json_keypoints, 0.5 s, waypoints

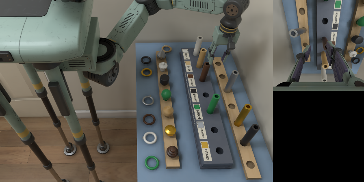R 711 81 195, 0 0 -100, -100 0 0, 45. Base. Camera 356 -656 901, 1 62 -78, 100 -1 0
{"arm": {"points": [710.4, 81.6, 315.3, 743.0, 81.5, 195.4, 678.1, 81.2, 195.3]}, "base": [0.0, 0.0, 0.000]}

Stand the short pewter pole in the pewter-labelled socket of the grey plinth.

{"arm": {"points": [794.0, 43.6, 288.0, 826.5, 43.5, 168.0, 761.5, 43.2, 168.0]}, "base": [0.1, 0.0, 0.000]}
